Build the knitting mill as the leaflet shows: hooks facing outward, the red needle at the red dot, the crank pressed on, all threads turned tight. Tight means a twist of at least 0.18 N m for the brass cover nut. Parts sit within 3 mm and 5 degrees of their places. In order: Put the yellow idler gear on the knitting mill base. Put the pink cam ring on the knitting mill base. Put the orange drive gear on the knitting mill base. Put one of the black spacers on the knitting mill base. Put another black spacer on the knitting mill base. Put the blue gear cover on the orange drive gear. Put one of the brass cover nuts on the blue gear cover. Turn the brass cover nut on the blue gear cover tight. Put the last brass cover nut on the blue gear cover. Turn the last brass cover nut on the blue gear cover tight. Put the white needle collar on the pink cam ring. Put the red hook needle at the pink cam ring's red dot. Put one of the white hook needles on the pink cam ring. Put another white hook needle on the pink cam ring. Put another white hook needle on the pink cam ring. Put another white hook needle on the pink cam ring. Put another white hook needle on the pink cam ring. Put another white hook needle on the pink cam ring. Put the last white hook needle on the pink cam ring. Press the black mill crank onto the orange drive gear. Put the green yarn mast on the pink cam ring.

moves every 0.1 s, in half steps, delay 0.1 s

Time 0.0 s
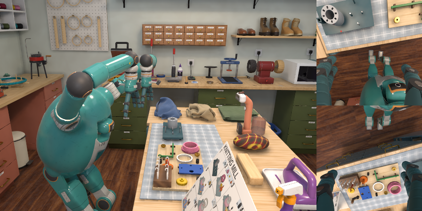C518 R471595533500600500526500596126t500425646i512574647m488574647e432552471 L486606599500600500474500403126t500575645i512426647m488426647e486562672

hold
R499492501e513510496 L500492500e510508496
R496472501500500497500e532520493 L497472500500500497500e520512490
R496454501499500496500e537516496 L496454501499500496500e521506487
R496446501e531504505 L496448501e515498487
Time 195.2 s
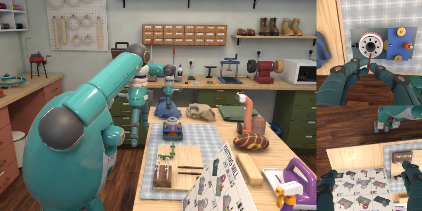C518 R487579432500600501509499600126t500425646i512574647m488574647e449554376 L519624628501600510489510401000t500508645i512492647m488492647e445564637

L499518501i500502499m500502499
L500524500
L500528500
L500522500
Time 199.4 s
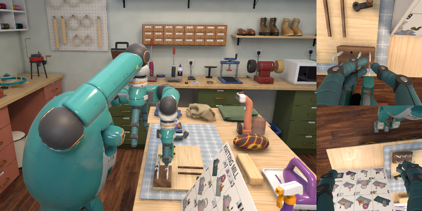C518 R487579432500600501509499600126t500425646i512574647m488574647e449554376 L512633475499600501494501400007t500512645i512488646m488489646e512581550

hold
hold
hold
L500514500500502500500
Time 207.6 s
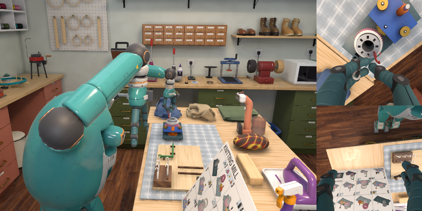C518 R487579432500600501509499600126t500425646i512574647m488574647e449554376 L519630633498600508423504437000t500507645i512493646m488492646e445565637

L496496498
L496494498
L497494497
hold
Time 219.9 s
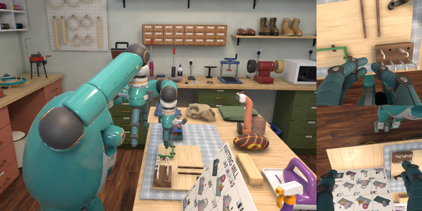C518 R487579432500600501509499600126t500425646i512574647m488574647e449554376 L513629502499600502483502402007t500512645i512489647m488488646e511579575

L494510401496484498500
L495512413497486500500
L497518446497492500500
L498522477499496499500
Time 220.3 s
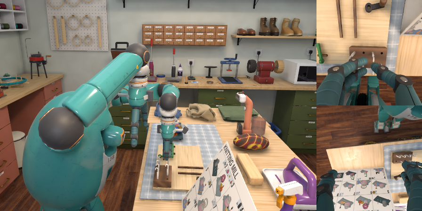C518 R487579432500600501509499600126t500425646i512574647m488574647e449554376 L512632483499600500492500400007t500512645i512489647m488488646e513580558

L500516497
hold
hold
L500500500
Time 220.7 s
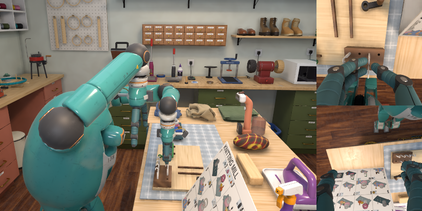C518 R487579432500600501509499600126t500425646i512574647m488574647e449554376 L512634483500600500493500400007t500512645i512489647m488488646e513581557

L500502500
L500512500500504500500
L500524500
L500530500500504500500
L500526500
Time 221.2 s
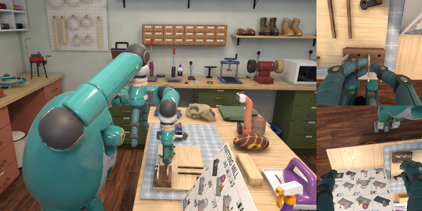C518 R487579432500600501509499600126t500425646i512574647m488574647e449554376 L512638483500600500491500400007t500512645i512489647m488488646e513584557

L500516500
hold
hold
Lt500496500i500504500m500504500
Lt500495500i500505500m500505500
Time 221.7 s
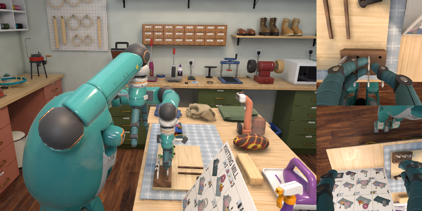C518 R487579432500600501509499600126t500425646i512574647m488574647e449554376 L512640483500600500490500400006t500512645i512489647m488489647e513585557

Lt500495500i500505500
Lt500495500i500505500m500505500
Lt500498499i500501499m500501499
Li500501499
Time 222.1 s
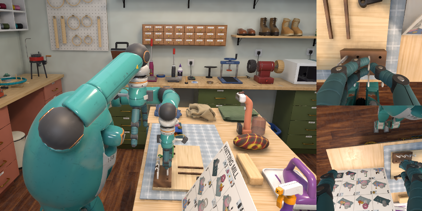C518 R487579432500600501509499600126t500425646i512574647m488574647e449554376 L512640483500600500490500400000t500508646i512493647m488492647e513585557

hold
hold
hold
L500488500
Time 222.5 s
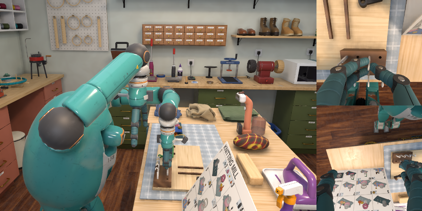C518 R487579432500600501509499600126t500425646i512574647m488574647e449554376 L512640483500600500490500400000t500508645i512492647m488492646e513585557

L500472500
L500452500
L500434500
L501416504
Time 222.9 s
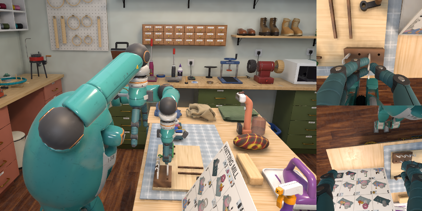C518 R487579432500600501509499600126t500425646i512574647m488574647e449554376 L512630483500600500491500400000t500508645i512492647m488492646e513579557

L501408516500504500500
L503426548500514500500e492446545
L507450583501522501500e488452580
L509472600501526501500e486478596
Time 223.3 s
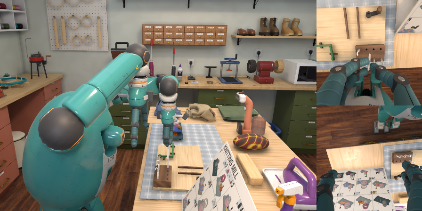C518 R487579432500600501509499600126t500425646i512574647m488574647e449554376 L513614493500600500481500402000t500508645i512492647m488492646e511568567

L508484605501528501500
L510494607501528501500
L510500607501528501500
L510502607501528501500e460490600
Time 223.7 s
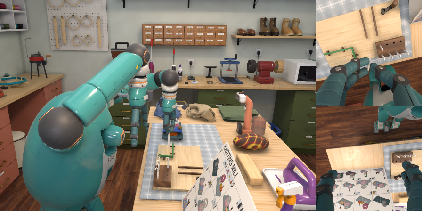C518 R487579432500600501509499600126t500425646i512574647m488574647e449554376 L515612517500600500461500408000t500508645i512492647m488492646e506570589

L508504605501528501500e451486598
L508504605501528501500e450502588
L510504604501530501500e446508583
L510508604501530501500
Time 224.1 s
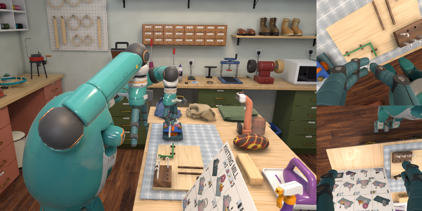C518 R487579432500600501509499600126t500425646i512574647m488574647e449554376 L517613540499600501442500419000t500508645i512492647m488492646e494569609

L510504604500528500500
L510504607501528499500
L510506607503530500500
L508506605501530501500
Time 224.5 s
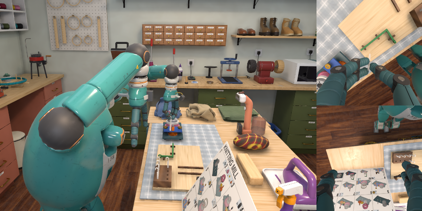C518 R487579432500600501509499600126t500425646i512574647m488574647e449554376 L519614564499600501425500433000t500508645i512492647m488492646e479570624

L510506604501528501500
L510506604501528499500
L510504604501530499500
L510504604500530500500
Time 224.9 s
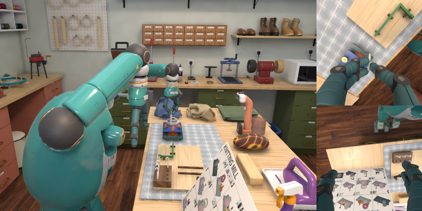C518 R487579432500600501509499600126t500425646i512574647m488574647e449554376 L521615587500600502413501451000t500508645i512492647m488492646e464569633

L511506605500528500500
L510506604501528499500
L510504604503530500500
L511504605503530500500
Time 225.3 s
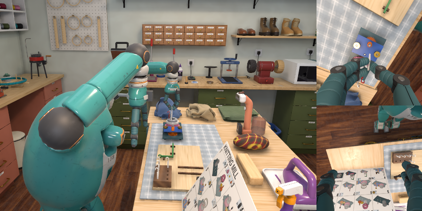C518 R487579432500600501509499600126t500425646i512574647m488574647e449554376 L523617611500600503404500471000t500508645i512492647m488492646e454567636

L511506603501528499500
L509508597501526499500
L507512583501524499500
L506518551501516499500
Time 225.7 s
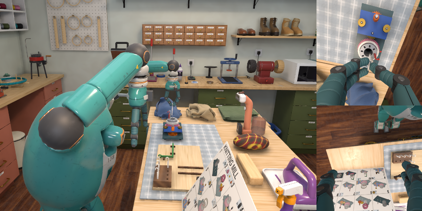C518 R487579432500600501509499600126t500425646i512574647m488574647e449554376 L525619633501600503400501490000t500508645i512492647m488492646e450567637

L502522520
L501516504
hold
hold
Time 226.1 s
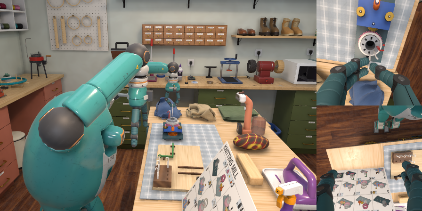C518 R487579432500600501509499600126t500425646i512574647m488574647e449554376 L525622635501600504400501493000t500508645i512492647m488492646e450567637

hold
L501504499496500498500
L500506500490498495500
L499508501
L500510500
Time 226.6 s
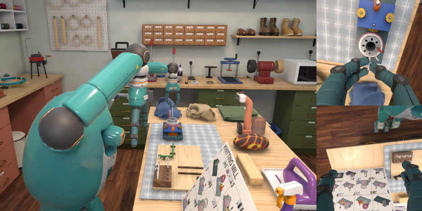C518 R487579432500600501509499600126t500425646i512574647m488574647e449554376 L525623635503600500400503492000t500508645i512492647m488492646e448566637

L501514499
L500516500
L500522500
L500528500
